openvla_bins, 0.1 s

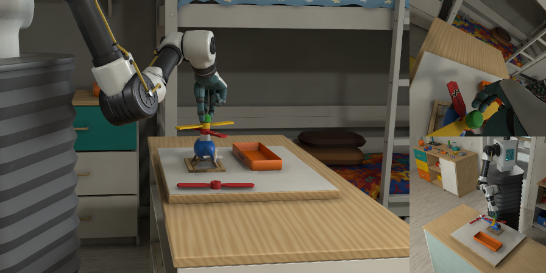R 0 -56 1533, -2 98 20, 29 -19 94, 38, tips 15 20 124, 24 73 125, 7 73 125, -10 41 65, -21 39 59. Base. Camera 419, 2 -98 -20

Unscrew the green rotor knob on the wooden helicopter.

128 128 128 127 166 136 100 128 128 128 127 128 129 128 128 128 128 127 129 128 128 128 128 128 128
